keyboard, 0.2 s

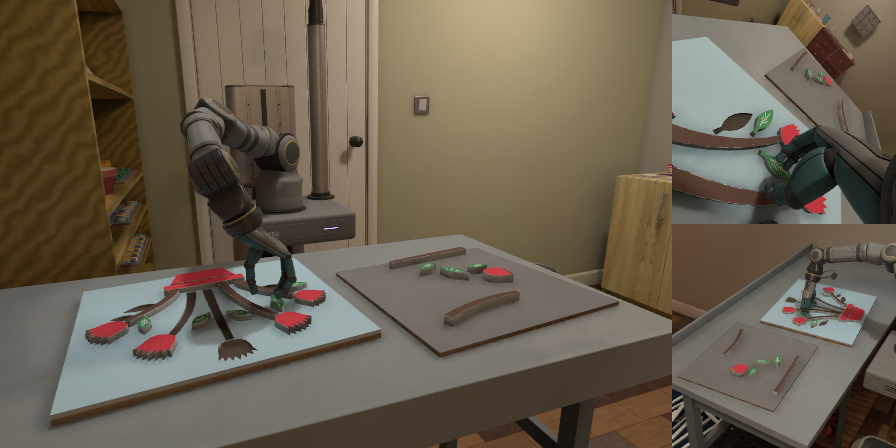R -126 283 676, -18 98 -6, 94 19 27, 27, tips 12 20 104, 18 61 106, 3 60 106. Base. Camera 329, 0 24 97, 100 2 0

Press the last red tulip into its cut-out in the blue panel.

> r8 x1 index 0 -1 -1 middle 0 -2 0
